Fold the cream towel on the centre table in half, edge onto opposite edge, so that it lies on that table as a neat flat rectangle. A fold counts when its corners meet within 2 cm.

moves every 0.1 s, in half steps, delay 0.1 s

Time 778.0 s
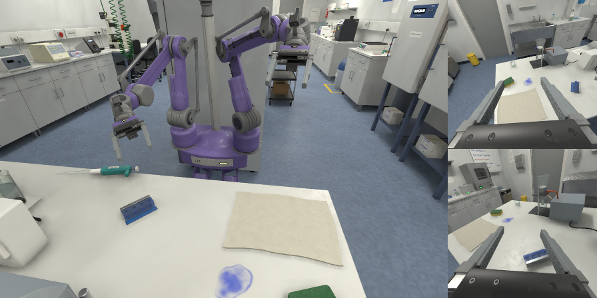C531 R432585387543528414410523462080e443528529 L537538391467542415407501536080e504533529

hold
R513504501502498501500 L500510496501502498500
R534510502504496505500 L499528490504504498500
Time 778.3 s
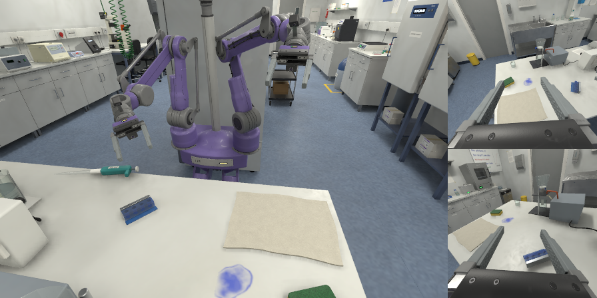C531 R432585388543528414410523462080e443528529 L537538391467542415407501536080e504533529

R559516504506494509500 L502550482507508497500
R584524505507492511500 L509570478508512495500
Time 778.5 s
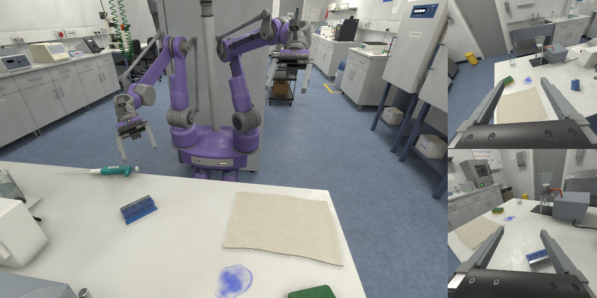C531 R437587388544531416411521461080e443528530 L537542390466544417408501538080e505532529

R596528505510490514500 L518582476509514494500
R597530506510490514500 L524588477511514493500
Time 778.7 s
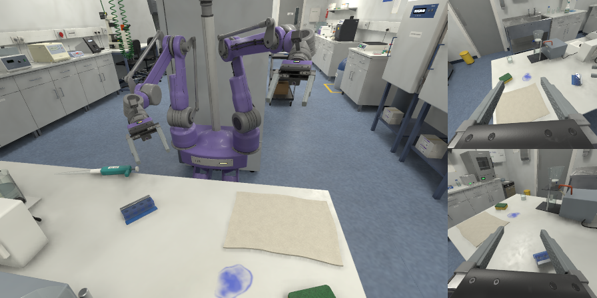C531 R447589388546536418411518458080e442528532 L539551387463547420410502543080e507531526

R595532507510490514500 L530588481511512493500
R594536509512490515460 L537590486511514493460
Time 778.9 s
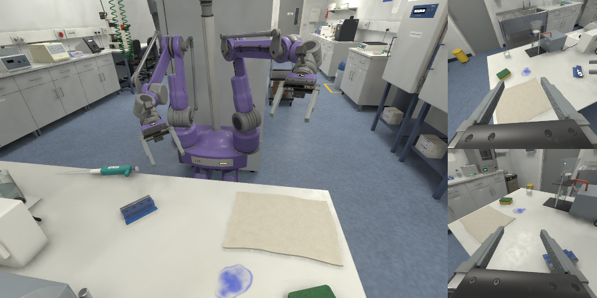C531 R458593389546541422412515456080e439528533 L541561385460551424412502548080e510530521

R589536508511490516500 L542590489511514493500
R586536506509488515500 L547588489511514493500
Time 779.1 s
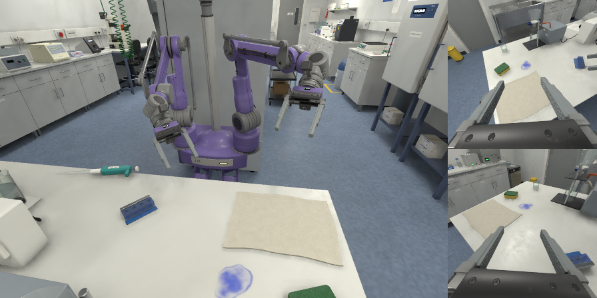C531 R468597390547548425413512453080e437528532 L546571383457555428415502553080e513529515

R581538506510488514500 L549588493512514491500
R578540506512490515500 L551586494512514491500
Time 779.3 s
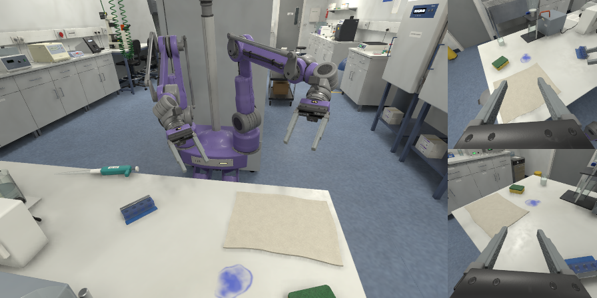C531 R478601390547553429414509450058e435528530 L551580382455559433418502557059e517529509

R576538507512490515500 L552586497511512493500
R571540507510490514500 L555586499510512492500
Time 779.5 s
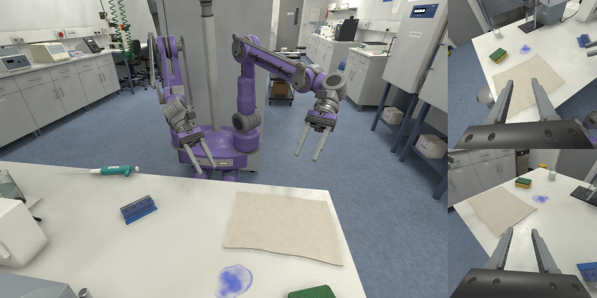C531 R487605391546559433415506447040e434528525 L557590381453563438421502562040e522529502

R567542506510490514500 L554584501510514492500
R565542505510490514500 L552584499511514493500
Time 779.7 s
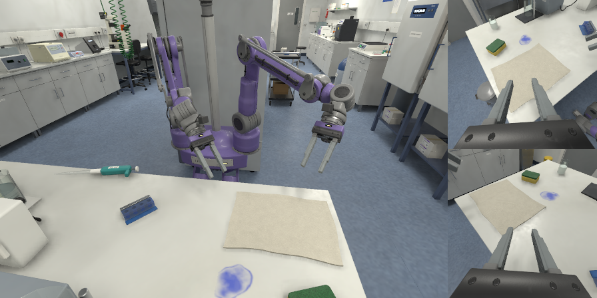C531 R494610392545563437417504444040e435528521 L563600381452566443424502565040e527530495

R560542506510490514500 L549580500511512493500
R552538507510490511500 L544572501509512494500
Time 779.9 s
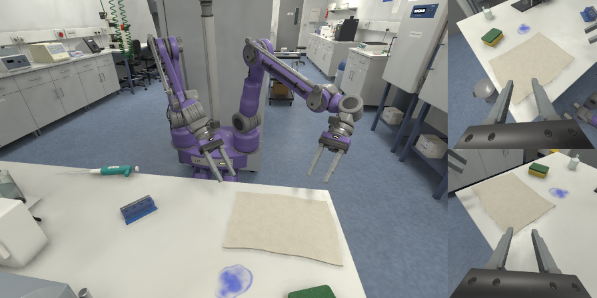C531 R502615392544568442419502441040e436529515 L569609381451570448428501569040e533532489

R539530505508492510500 L532556501508510495500
R527522502505494508500 L523540500508506495500
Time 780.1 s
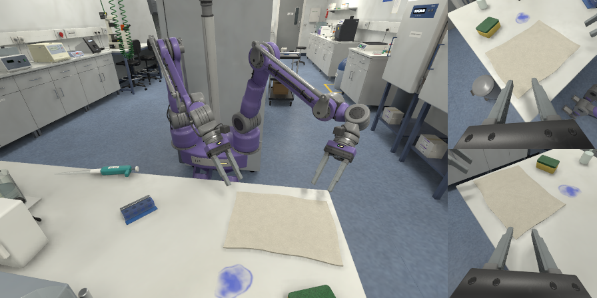C531 R507619393543572446421501438040e438530511 L573617381450572452431501573040e538534483

R515512502502498504500 L513524501
R506504501502500501500 L503510502501502498500
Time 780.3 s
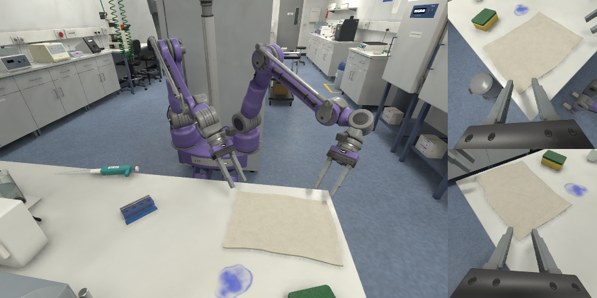C531 R510621393542574447422500437040e440530508 L575621381450574455433500574040e541536480

hold
R500500500
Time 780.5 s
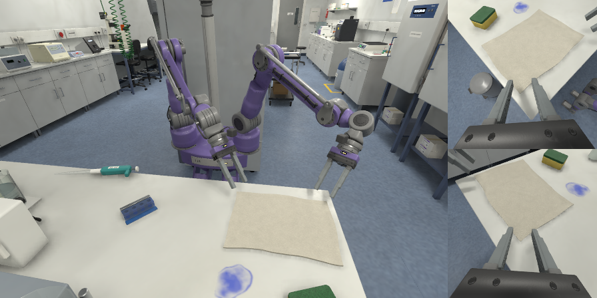C531 R510621393542574448422500437040e440530507 L575621381450574455433500574040e542536479

hold
R501510498 L499508497
R503526495 L499524494
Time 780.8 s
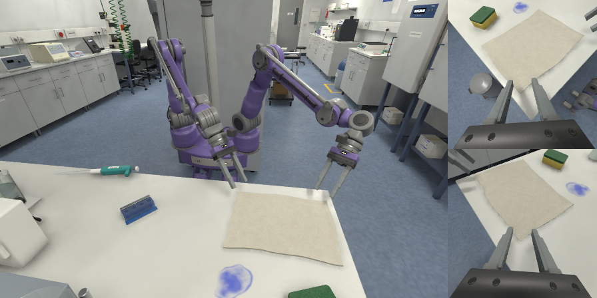C531 R510621393542574448422500437040e440530507 L575621381450574455433500574040e542536479

R505536492 L497534493
R505536492 L497536493
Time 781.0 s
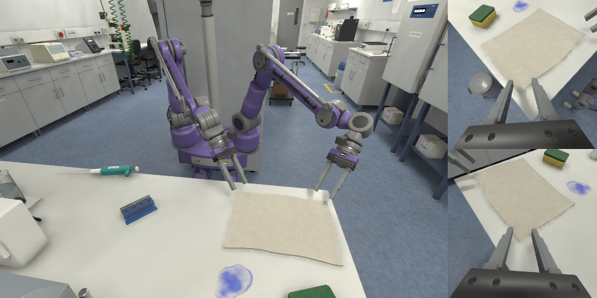C531 R510624392542574448422500437040e441531505 L575624381450574455433500574040e542537478

R503528495 L498528496
R501518498 L498518499
